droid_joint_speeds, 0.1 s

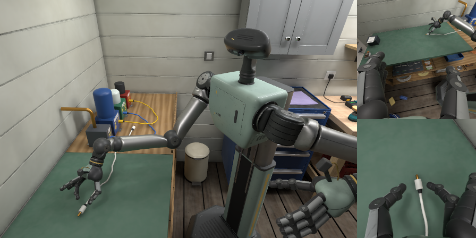R joints 40 -11 20 65 -37 -71 68, 780 -108 68, 52 41 -75, 70 -71 9, 44, tips 0 -32 145, 23 103 129, 0 30 147, -23 102 129. L joints 104 132 -65 129 -63 46 160, 323 443 398, 70 -51 -50, -64 -75 -14, 126, tips 0 76 145, 23 -74 147, 0 -74 147, -23 -74 147. Torso joints 792. Base. Camera 704 629 840, -40 -76 -51, -89 46 1

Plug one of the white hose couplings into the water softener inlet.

[0.11, 0.18, -0.03, -0.53, 0.09, 0.36, -0.19, 0.65, 0.000, 0.000, 0.000, 0.000, 0.000, 0.000, 0.000, 0.000, 0.000, 0.000, 0.000, 0.000, 0.00, -0.01, 0.00, 0.00, 0.00, -0.01, 0.01, 0.00, 0.000, 0.000, 0.000, 0.000, 0.000, 0.000, 0.000, 0.000, 0.000, 0.000, 0.000, 0.000, -0.001, 0.000, 0.000, 0.00]
